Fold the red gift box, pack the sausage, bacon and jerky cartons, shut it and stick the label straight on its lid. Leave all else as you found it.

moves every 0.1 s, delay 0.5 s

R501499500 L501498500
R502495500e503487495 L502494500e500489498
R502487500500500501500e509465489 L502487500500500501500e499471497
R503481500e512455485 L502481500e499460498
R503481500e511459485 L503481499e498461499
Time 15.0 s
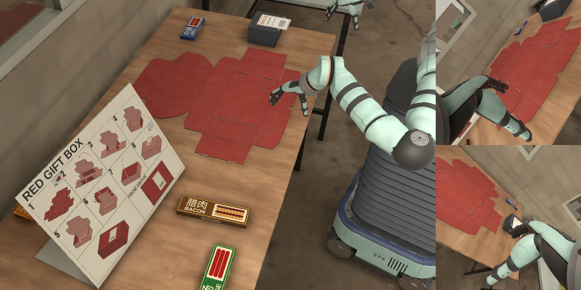C546 R605707590500600500417500555080t513490603i518589604m503590605e651645645 L555725507500600500583500445081t513510603i518411604m503411605e611689430

R502488500e507470487 L502488500e497470500
R500497501500500499500e503484491 L500496501500500499500e496485501
Re501494496 L499499501e498495501
hold
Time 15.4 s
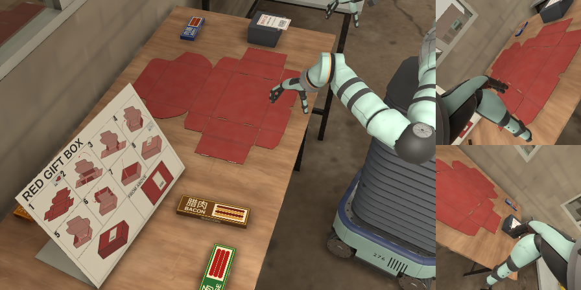C546 R604704590500600500417499555080t513490603i518589604m503590605e653638643 L555722507500600500583500445081t513510603i518411604m503411605e611683429

hold
hold
B500502501
B502509506
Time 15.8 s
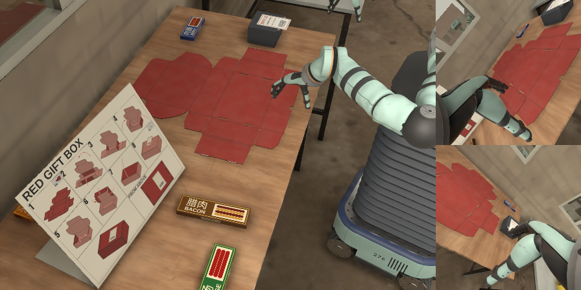C546 R605700590500600500417500555080t513490603i518589604m503590605e657624637 L555718507500600500583500445081t513510603i518411604m503411605e611670429

B505521513
B508534521
B511544528
B513552533
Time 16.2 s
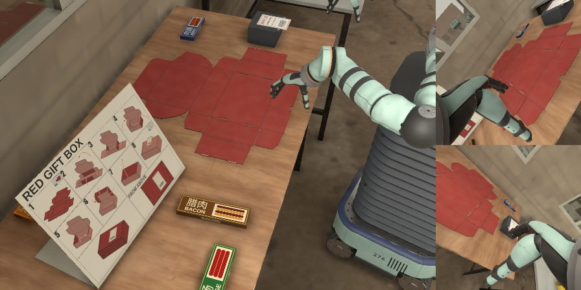C546 R605700590500600500417500555080t513490603i518589604m503590605e657624637 L555718507500600500583500445081t513510603i518411604m503411605e611670429

R500498497500500500500 B513558536
B513560537
B513558536
B512553534
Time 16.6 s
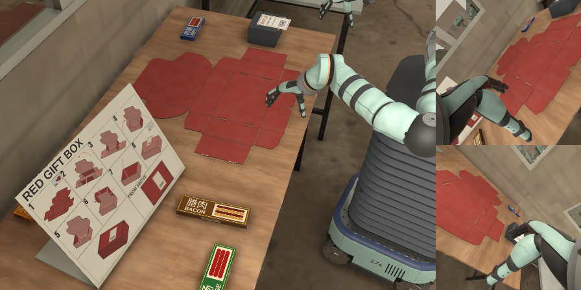C546 R595700579500600500414500551080t513490603i518589604m503590605e646624629 L549717493500600500586500449081t513510603i518411604m503411605e608670420

B510545529
B508534522
B506522514
hold
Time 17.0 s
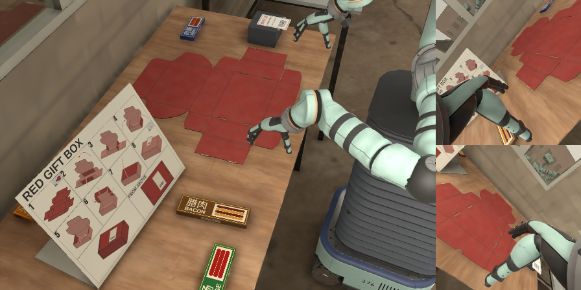C546 R571700548500600500409500541080t513490603i518589604m503590605e619624606 L535718458500600500591500459081t513510603i518411604m503411605e604671394

hold
hold
hold
hold
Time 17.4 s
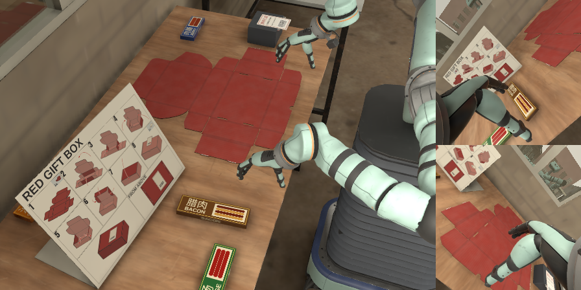C546 R557700525500600500406500534080t513490603i518589604m503590605e599624586 L529719433501600501594500466081t513510603i518411604m503411605e602670373

hold
hold
hold
hold
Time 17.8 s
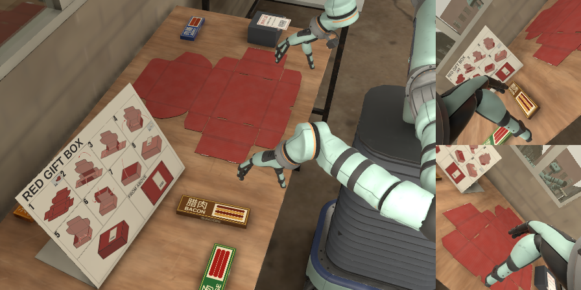C546 R558700526500600500406500534080t513490603i518589604m503590605e597624584 L529717433500600500594500466081t513510603i518411604m503411605e602670370

R502499501
R504502498498501498500
R508506495495502495500e498503500 L501499499
R513511492492503492500e498503500
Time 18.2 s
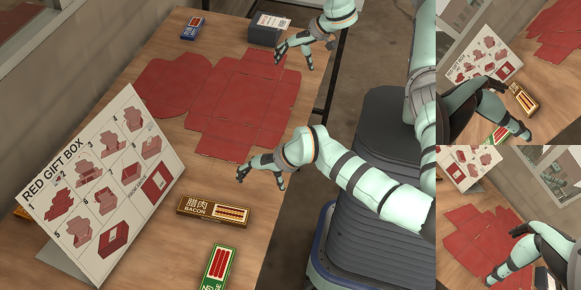C546 R557700525500600500406500534080t513490603i518589604m503590605e596624583 L529718432500600500594500466081t513510603i518411604m503411605e602670370

R518515490488505489500e498504501
R524517486484508485500e497507503
R529517482481512481500e496509503
R533516477478516478500e495512504
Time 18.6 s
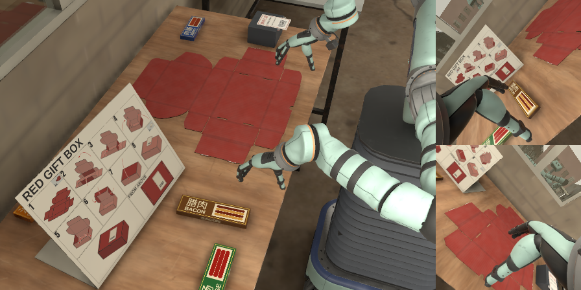C546 R558701524503600498406503535080t513490603i518589604m503590605e596624583 L529718432500600500594500466081t513510603i518411604m503411605e602670370

R536513472475520475500e495513505
R537508468473524471500e495513505
R535502466473530467500e495513505
R529494465473536464500e495516506
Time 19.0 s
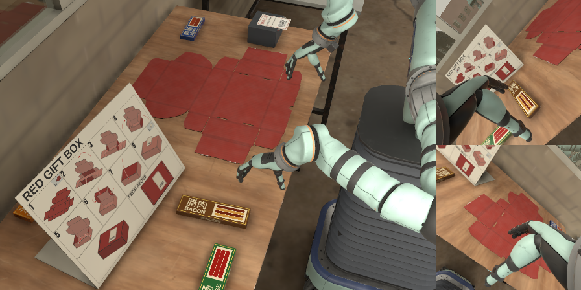C546 R567708518520595477413528541080t513490603i518589604m503590605e595626583 L529718432500600500594500466081t513510603i518411604m503411605e602670370

R519488465473542462500e495520508
R507486468474546460500e494522509
R497487474475549457500e495525512
R485482479472551455500e496536517
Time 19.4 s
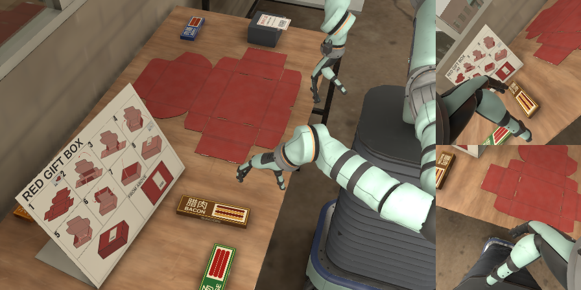C546 R583713503537566434449574545080t513490603i518589604m503590605e593631585 L529718432500600500594500466081t513510603i518411604m503411605e602670370

R467459479463553454500
R447434490455554453500
R434430516452553451500e513571533
R429445546453552450500e520574531
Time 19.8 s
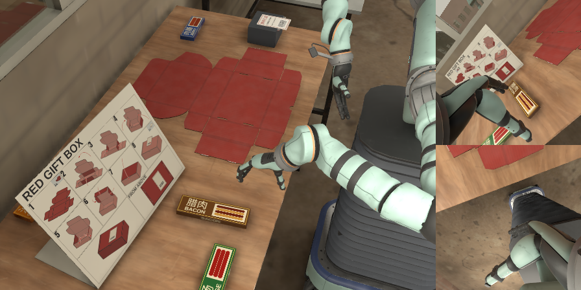C546 R587707487504517402524595517080t513490603i518589604m503590605e591637587 L529718432500600500594500466081t513510603i518411604m503411605e602670370

R432468572455549450500e528572528
R444492589457546451500e534567525
R459511597460543453500e539561520
R476525597464540456500e541554516
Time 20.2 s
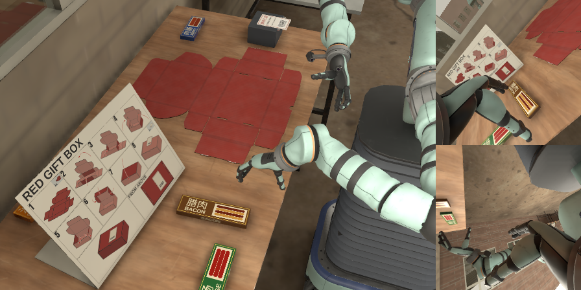C546 R567685481430488429560544434080t513490603i518589604m503590605e591656596 L529718432500600500594500466081t513510603i518411604m503411605e602670370

R493534592468536460500e543546512
R507539585472533464500e544539510
R518538576476529468500e542531507
R525535566479526472500e539525506
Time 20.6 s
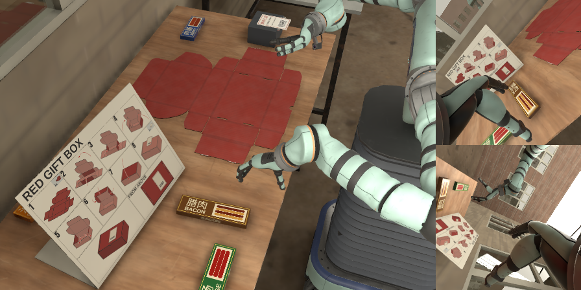C546 R539677516405531490496460408080t513490603i518589604m503590605e602683609 L529718432500600500594500466081t513510603i518411604m503411605e602671370

R528530555483522476500e534519504
R528524545487518480500e529513503
R526518536490515484500e525509502
R522513526493511488500e519506501
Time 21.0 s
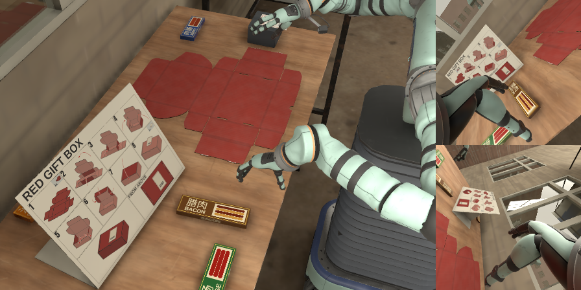C546 R539694555439579505429449452080t513490603i518589604m503590605e621703615 L529718432500600500594500466081t513510603i518411604m503411605e602670370

R516508517496508492500e512503501
R509504510498504495500e505501501
hold
hold
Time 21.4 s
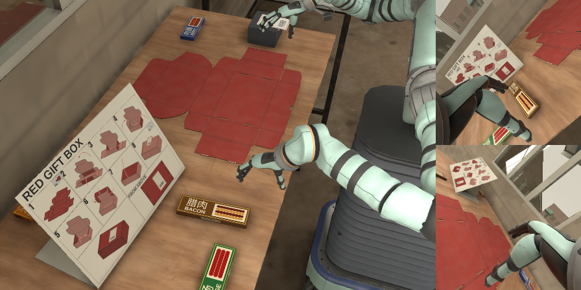C546 R552708577469595496406469488080t513490603i518589604m503590605e637711617 L529718432500600500594500466081t513510603i518411604m503411605e602671370

hold
hold
hold
hold
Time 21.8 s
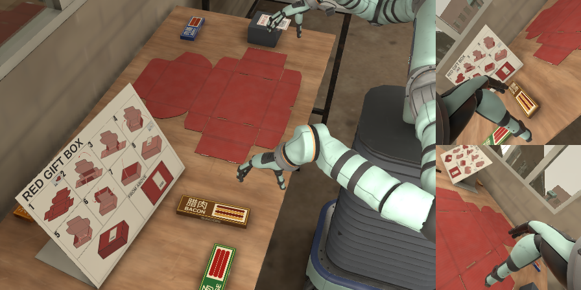C546 R558712583479598492402479498080t513490603i518589604m503590605e644713617 L529718432500600500594500466081t513510603i518411604m503411605e602670370

R502498500
R502497500
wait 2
R499501502500501500500m500499500
R487509511501506500500t500506501i500494501m500494500
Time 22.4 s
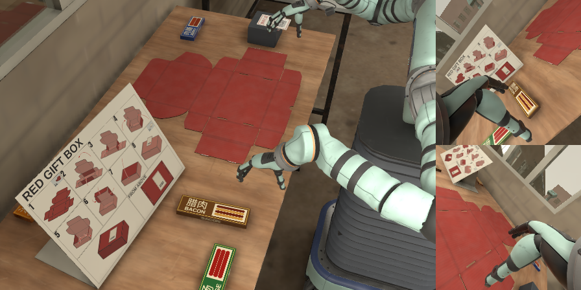C546 R557711583479598492402479498080t513490603i518589604m503590605e644713618 L529718432500600500594500466081t513510603i518411604m503411605e602671370

R475519520501510499500t500511501i500489501m500488500
R469524524501511499500t500512501i500488501m500488500
R468525525501512499500t500512500i500488500m500488500
R469524524502513500500t500511500i500489500m500488500
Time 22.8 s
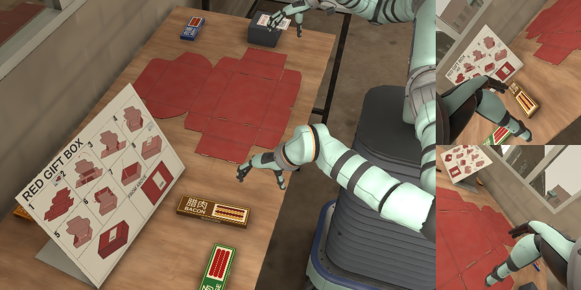C546 R558711583479598492402479498080t513490603i518589604m503590605e644713618 L529718432500600500594500466081t513510603i518411604m503411605e602671370

R470525524502513500500t500512500i500489500m500488500
R470525524502512500500t500512500i500489500m500488500
R470526524502512500500t500511500i500490500m500490500
R470526524502512500500t500505500i500494500m500495500
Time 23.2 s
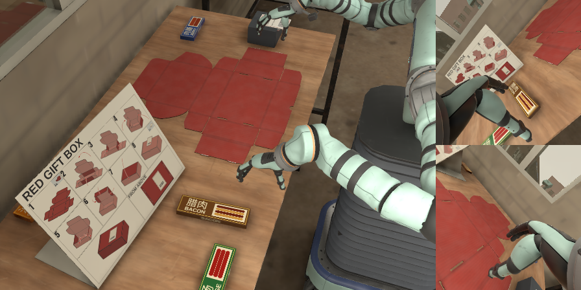C546 R546720592481598496403481512064t513501605i518577606m503578605e640716615 L529718432500600500594500466081t513510603i518411604m503411605e602670370

R470526524501511500500t500503500i500496500m500496500
R470527524501508500500i500497499m500499499
R472527522502505500500t501510498i500492498m500496499
R484526514t500502500i500499500m500499500
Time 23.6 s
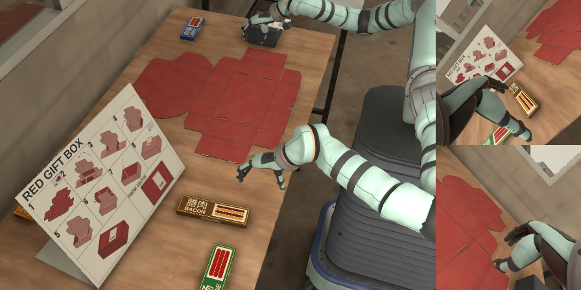C546 R532732603482598501406482529036t513515605i518563606m503563605e632718609 L529718432500600500594500466081t513510603i518411604m503411605e602671370

R496524505i500502501m500500501
R501518501i500504501
R502510500
R501504500
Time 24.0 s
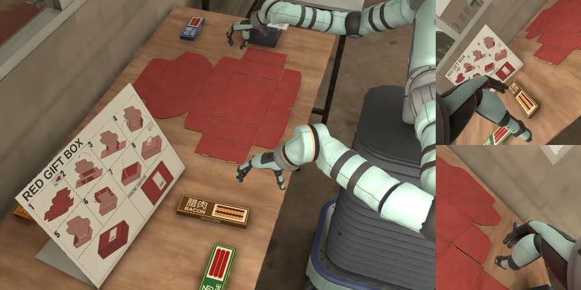C546 R519744613484599505411483542026t513519605i518557605m504558605e622717604 L529718432500600500594500466081t513510603i518411604m503411605e602671370

hold
hold
Rt500499500
R501501500
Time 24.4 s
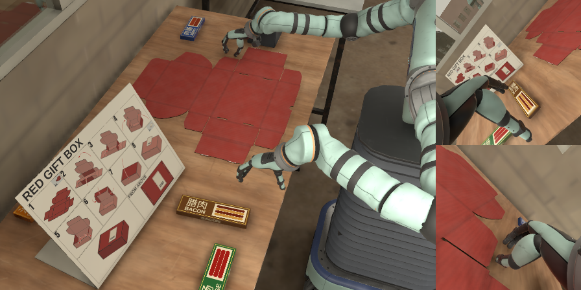C546 R516754616484598506411483543024t513521605i518558605m504558606e618717601 L529718432500600500594500466081t513510603i518411604m503411605e602671370

R501501494t500499500
R502500488
R502500485
R502500484t502497501
R502500484t502496501
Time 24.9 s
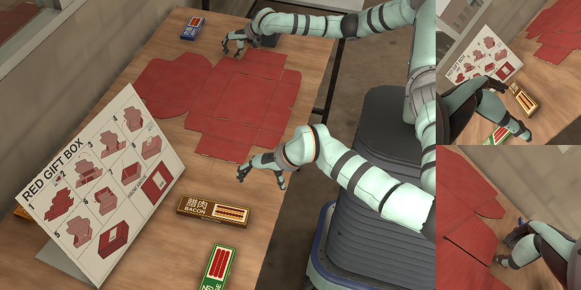C546 R516754616484598506411482543024t512521604i518558605m504558606e618717601 L529718432500600500594500466081t513510603i518411604m503411605e602671370

R502500484
R503500484t503496501
R502501484t503496501
R502501484t503495501
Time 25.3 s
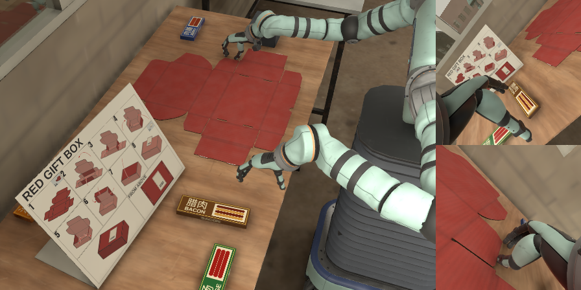C546 R516754611483598506411482543023t511522604i518558605m504558606e619719600 L529718432500600500594500466081t513510603i518411604m503411605e602671370

R502501485
R502501491
hold
R501501499
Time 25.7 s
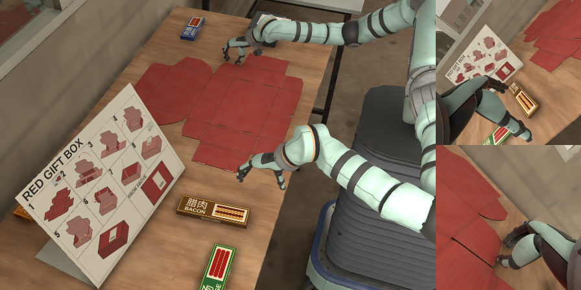C546 R517754604483598506411482543024t512522604i518558605m504558606e619721597 L529718432500600500594500466081t513510603i518411604m503411605e602671370

hold
R502500500t503495501
R502495503
R504488506
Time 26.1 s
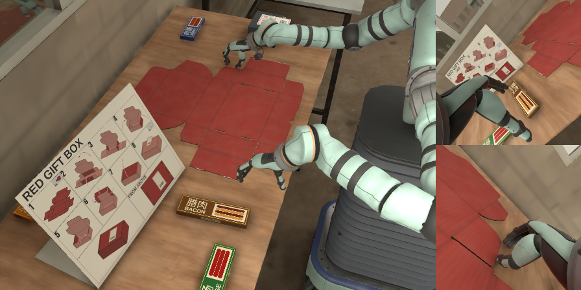C546 R517754599483598506411482543024t512521604i518558605m504558606e619723594 L529718432500600500594500466081t513510603i518411604m503411605e602671370

R510476506t499500500
R518467502t498503499
R528462496
R533462492
R522476494e508502504
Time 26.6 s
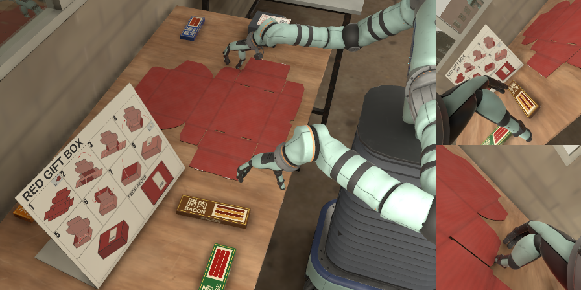C546 R517754599484598506411482543027t514518605i518558605m504558606e619723594 L529718432500600500594500466081t513510603i518411604m503411605e602671370

R508492498
hold
hold
R501498501
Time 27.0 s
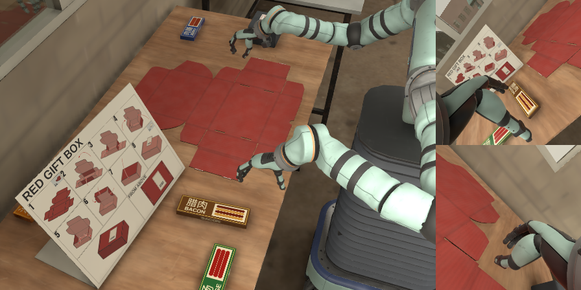C546 R524741599483598506411482543026t513519605i518558605m504558606e623724597 L529718432500600500594500466081t513510603i518411604m503411605e602671370

Rt499497501i499505501m500497498
Rt499488502i498515502m500486488
Rt500477501i497524500m501479472
Rt500474498i496523497m502484467
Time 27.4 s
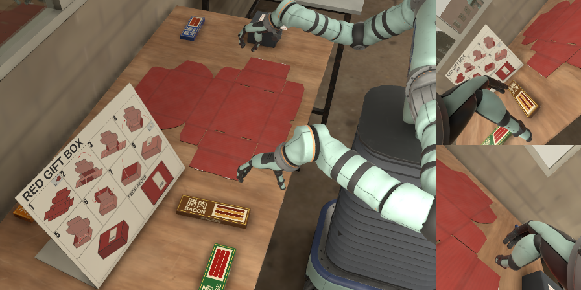C546 R530735598483598506411482543025t513520604i518558605m504558606e625725598 L529718432500600500594500466081t513510603i518411604m503411605e602671370

Rt500481497i497516497m501493471
Rm501498486
Ri499504499m500498494
Rm500500497
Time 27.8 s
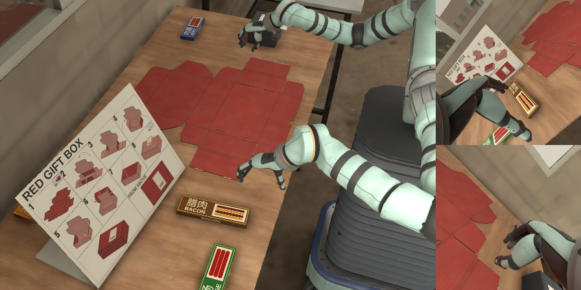C546 R530735598483598506411482543030t513516605i517564607m503553602e625725598 L529718432500600500594500466081t513510603i518411604m503411605e602671370

hold
R502499500t500502501i500497501m500501498 L501499504500501500500
R508499497500495500500t500507501i500492501 L498501518500507501500
R514500493500490500500t500510498i500489497 L495504534499514502500
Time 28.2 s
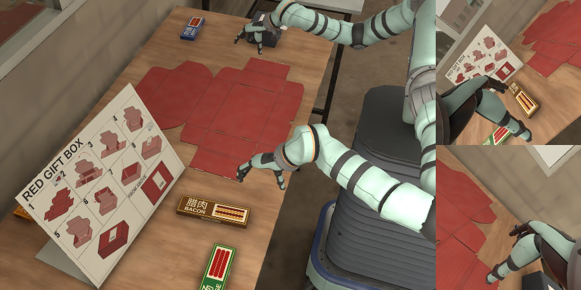C546 R530735598483598506411482543058t512491604i513588604m505537566e625725598 L529718432500600500594500466081t513510603i518411604m503411605e602671370

R517501493500488500500t500511493i500488491 L495505541499517503500e464474514
R517501493500488500500t501508494i500488487 L495505539500517503500e467492514
R517501492500488500500i500490490e509500505 L495505538500517503500e471522512
R517501492500487500500t496498492i501490495e516499511 L495505540500518503500e471542513
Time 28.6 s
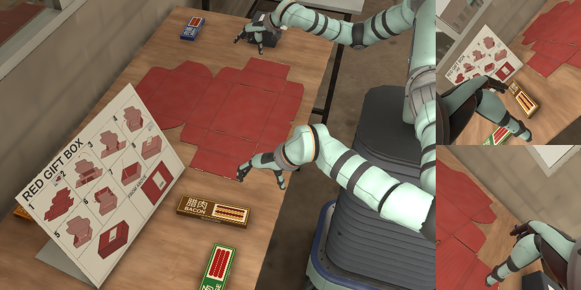C546 R530735598483598506411482543060t512490603i513589604m505537563e625725598 L529718433500600500594500466081t513510603i518411604m503411605e602670370

R516499492500487500500i501490499 L495505541500518502500
R517500493500488500500t499500488i501495500 L495506541500518502500
R517501493500488500500t500507492i501496500 L494505542500518503500
R517501493500488500500t500510495i500498500 L495505541499518503500
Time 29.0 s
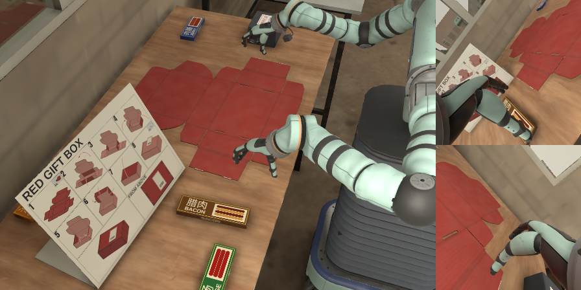C546 R536736594482598504405482527035t517507603i513572597m505537562e633725601 L526721448497600499584502445081t513510603i518411604m503411605e588663376

R517501492500488500500t500510497 L495505541499517503500
R516500492500488500500t500505499 L495505540500517503500
R516500492500487499500 L495506540500517503500
R516500493500487499500t500501500 L495506539500517503500
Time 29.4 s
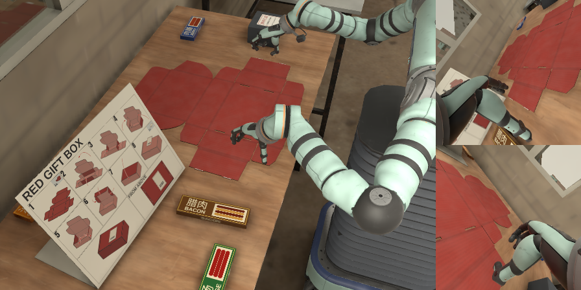C546 R543736590482598502402482509029t513507596i514561592m505537562e640725606 L523724466493600499566504425081t513510603i518411604m503411605e575680383

R517501492500488500500t500502500 L495505539500517503500
R517501492500488500500i501496498m500500499 L494505539500517503500
R517500492500488500500t501501500i500499500m500500501 L494505540499517503500
R516500492500488500500t501501500m500500501 L494506539499517503500e486511541
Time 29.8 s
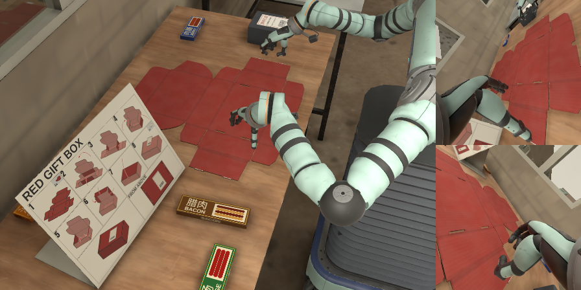C546 R550737587482598499402482491018t513517591i514559592m505537562e647724609 L521727484489599500543504410081t513510603i518411604m503410605e564691396

R516500492500488500500i500502501 L495506539500517503500
R516501492500487499500i500501500e508497503 L495505539500517502500
R516501492500487499500 L494505538500517502500
R515501492500488500500m500500499 L494506538500517503500
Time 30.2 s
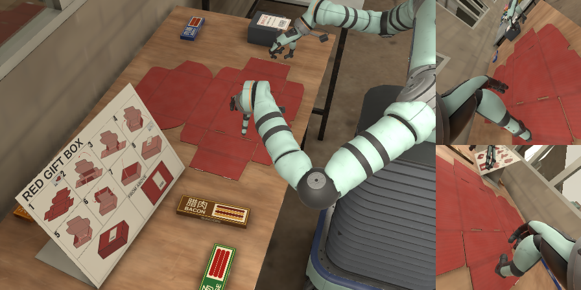C546 R557738583483598496406482472015t513519591i514558591m505537562e653721613 L518731502486599502518505402081t513510603i518411604m503410605e556697412

R515501492500488500500 L494507537500516503500
R514503493500488500500 L494511533499514503500
R508508495500488500500 L497526520500508502500
R503514498500488500500 L500538505
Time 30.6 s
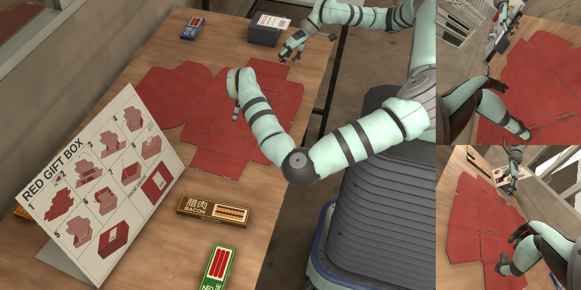C546 R564739579484598494413483455014t514520591i514558592m505537563e658719615 L515734520484599505491504400081t513510603i518411604m503410605e550700430

R501516499501488500500 L500531498501500501500
R500515499501488500500 L500516497
R500515499500488499500 L501507498
R501515499500489499500 L501503499
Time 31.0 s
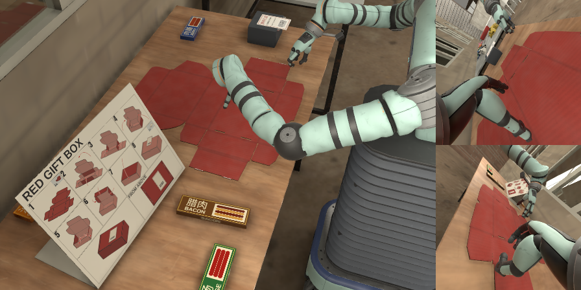C546 R570740576485598491423483439014t514520591i514558592m505537562e661717616 L512738537482598508466502406081t513510603i518411604m503411605e548700450

R501509500501493500500
hold
hold
hold
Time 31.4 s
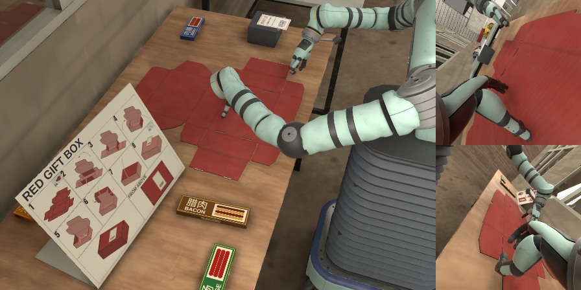C546 R571748576486598489435483426014t514520591i514558592m505537562e660718615 L512751538481598509464502407081t513510603i518411604m503410605e551705454

hold
R500498499
R500498498 L501497498
hold
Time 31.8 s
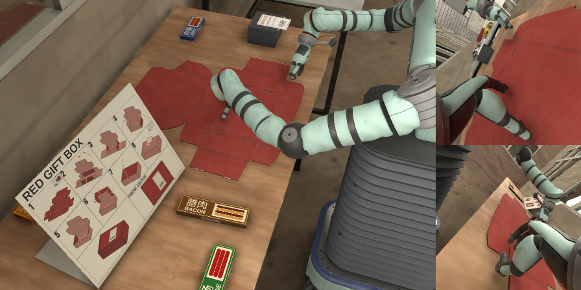C546 R571752576488599488444484419014t514520591i514558592m505537562e658719615 L512752538481598509464502407081t513510603i518411604m503410605e552706454

L501498498
hold
hold
hold
L501500499
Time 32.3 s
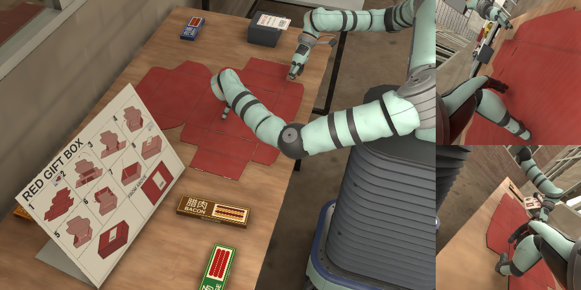C546 R571752576488599488444484419014t514520591i514558592m505537562e658719615 L512752538481598509464502407081t513510603i518411604m503410605e552706454

L501503499
L501505499
L501505499
L501505499
L501505499
R500499499 L501505498
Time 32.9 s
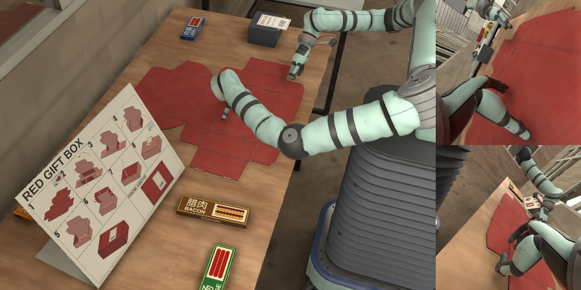C546 R571752576488599488444484419014t514520591i514558592m505537562e658719615 L512753538481598509464502407081t513510603i518411604m503410605e552706454

hold
hold
Lt502499500
Lt502499501i501500500
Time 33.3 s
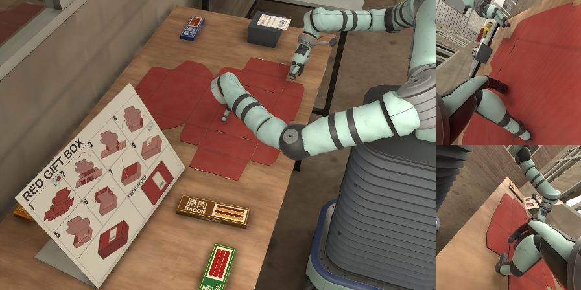C546 R571752576488599488444484419014t514520591i514558592m505537562e658719615 L512755538481598510464502407081t512511603i518411604m503411605e552707454

R500505498 L500506499t503498501m502499501
R500512497e500510492 L500508499
R499512495 L500510498
R498509494 L500512498t503497501
R496505492 L500513498t504497501
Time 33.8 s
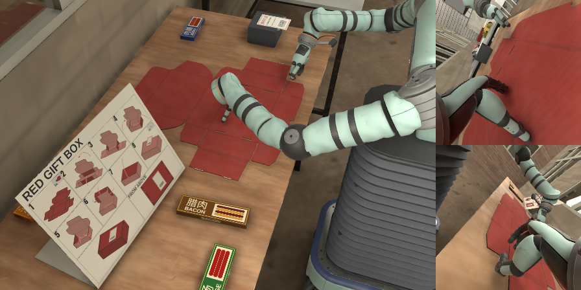C546 R571752575488599488444484419014t514520591i514558592m505537562e657719615 L513755538481598510464502407081t511512603i517411604m503411605e552707454

R495501491
R496499492 L499514498t505496502
R497499493
R497497494499500500500t500503499 Lt505494502m503497500
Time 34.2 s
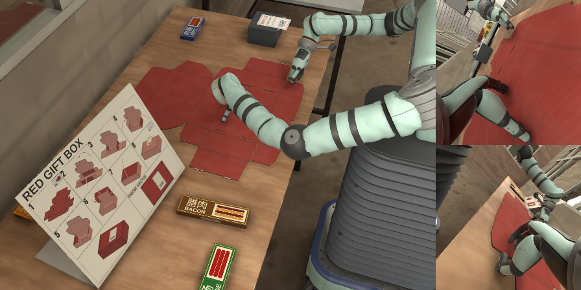C546 R571756574488599488444484419014t514520591i514558592m505537562e657722612 L513755538481598510464503407081t511512603i518411604m503411605e552708454

R497493495498500501500 Lt506494502
R497490496496500502500t501505498 Li501499500
R497488497495500503500t501506497 Lt507494503m503497501
R497485495493500505500t501507496
